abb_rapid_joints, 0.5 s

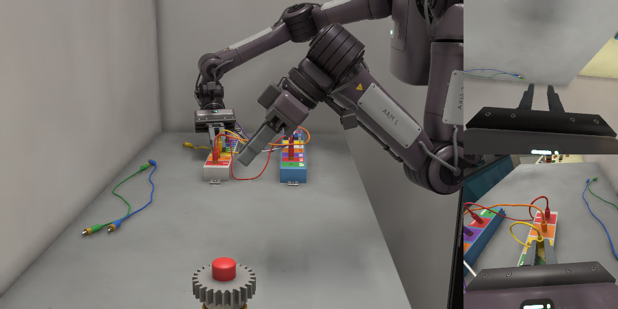R joints 75 32 -105 45 -62 62 4, 547 -168 54, -21 80 -57, 97 25 0, 13. L joints 2 5 20 132 68 -107 100, 434 391 198, 64 0 -77, 0 100 0, 27. Torso joints 791. Base. Camera 380 1213 437, 9 -96 -28, -100 -9 -1
T_ROB_R: MoveAbsJ [74.8,31.8,-104.7,44.9,-61.7,61.8,3.7], vmax, fine, tool0;
T_ROB_R: g_MoveTo 13.1;
T_ROB_L: MoveAbsJ [1.9,4.9,20.3,132.2,67.6,-107.4,100.1], vmax, fine, tool0;
T_ROB_L: g_MoveTo 26.8;
Set_torso [791.3];
Set_base [0.0,0.0,0.0];

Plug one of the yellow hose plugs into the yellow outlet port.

T_ROB_R: MoveAbsJ [74.4,30.7,-106.0,43.1,-60.9,61.9,3.6], vmax, fine, tool0;
T_ROB_R: g_MoveTo 0.1;
T_ROB_L: MoveAbsJ [2.1,5.1,20.0,132.0,67.5,-107.3,100.4], vmax, fine, tool0;
Set_base [0.1,0.0,0.0];
